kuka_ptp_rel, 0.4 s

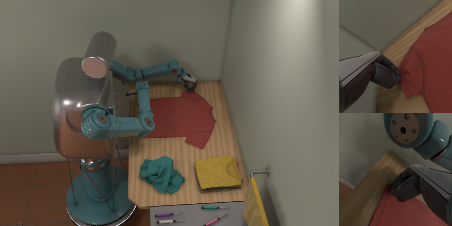R joints 59 -21 -85 73 40 -59 11, 317 277 782, 0 0 -100, 18 98 0, 0, tips 16 44 119, 20 58 123, 4 57 122. L joints 38 25 -12 84 18 -72 17, 617 336 784, 1 0 -100, -99 -14 -1, 0, tips 17 -43 120, 20 -57 124, 5 -57 122. Torso joints 248. Base. Camera 239 -1271 2220, 11 70 -71, 99 -14 2

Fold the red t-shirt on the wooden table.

R: PTP_REL {A1 -0.20, A2 0.89, A3 -0.10, A4 1.15, A5 -0.24, A6 -0.14, A7 0.24}
R: SET_thumb({thumb_x 0.3, thumb_y 4.4, thumb_z -1.0})
R: SET_index({index_x 0.1, index_y -5.6, index_z -1.3})
R: SET_middle({middle_x -0.2, middle_y -4.3, middle_z -0.7})
L: PTP_REL {A1 0.04, A2 0.02, A3 0.01, A4 0.24, A5 -0.01, A6 -0.25, A7 0.06}
L: SET_thumb({thumb_x 1.7, thumb_y -12.4, thumb_z -6.7})
L: SET_index({index_x 0.1, index_y 8.6, index_z -4.6})
L: SET_middle({middle_x 0.0, middle_y 6.8, middle_z -1.4})
